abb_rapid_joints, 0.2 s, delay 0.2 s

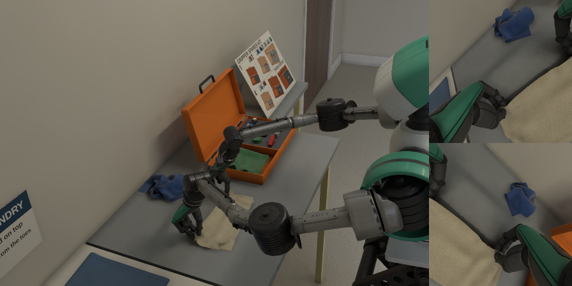R joints 77 17 -79 55 62 -70 36, 623 -91 829, -34 -2 -94, 94 6 -34, 0, tips 16 41 123, 23 57 125, 6 56 124, -10 43 56, -22 42 51. L joints 77 22 -78 58 64 -69 34, 622 124 827, -34 1 -94, -94 6 34, 0, tips 16 -43 122, 24 -56 125, 6 -55 124, -10 -43 56, -22 -42 51. Torso joints 260. Base. Camera 19 1115 1838, 40 -76 -51, -90 -43 -6
T_ROB_R: MoveAbsJ [77.3,17.5,-78.9,55.3,62.3,-69.7,35.5], vmax, fine, tool0;
T_ROB_R: g_MoveTo 0.0;
T_ROB_R: Set_thumb [15.9,41.1,122.7];
T_ROB_R: Set_index [23.2,56.6,125.0];
T_ROB_R: Set_middle [5.7,55.6,124.3];
T_ROB_R: Set_ring [-10.0,42.7,55.9];
T_ROB_R: Set_little [-21.8,41.8,50.9];
T_ROB_L: MoveAbsJ [76.6,22.4,-78.3,58.2,63.7,-69.1,33.8], vmax, fine, tool0;
T_ROB_L: g_MoveTo 0.0;
T_ROB_L: Set_thumb [15.5,-43.0,122.1];
T_ROB_L: Set_index [23.6,-55.7,124.8];
T_ROB_L: Set_middle [5.6,-54.9,124.3];
T_ROB_L: Set_ring [-9.9,-43.3,55.8];
T_ROB_L: Set_little [-21.9,-42.1,50.9];
Set_torso [259.7];
Set_base [0.0,0.0,0.0];

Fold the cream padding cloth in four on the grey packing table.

T_ROB_R: MoveAbsJ [77.0,18.0,-79.0,56.3,61.2,-68.5,36.4], vmax, fine, tool0;
T_ROB_R: g_MoveTo 23.4;
T_ROB_R: Set_thumb [14.9,24.5,124.2];
T_ROB_R: Set_index [23.3,69.9,125.5];
T_ROB_R: Set_middle [6.3,69.8,124.9];
T_ROB_R: Set_ring [-10.0,40.6,63.6];
T_ROB_R: Set_little [-20.8,39.7,56.5];
T_ROB_L: MoveAbsJ [76.4,23.1,-78.5,59.6,62.4,-68.1,35.0], vmax, fine, tool0;
T_ROB_L: g_MoveTo 23.5;
T_ROB_L: Set_thumb [15.0,-24.4,124.2];
T_ROB_L: Set_index [23.7,-69.8,125.4];
T_ROB_L: Set_middle [6.7,-70.2,125.3];
T_ROB_L: Set_ring [-9.9,-41.1,62.4];
T_ROB_L: Set_little [-20.9,-40.5,57.0];
Set_base [0.2,0.0,0.0];
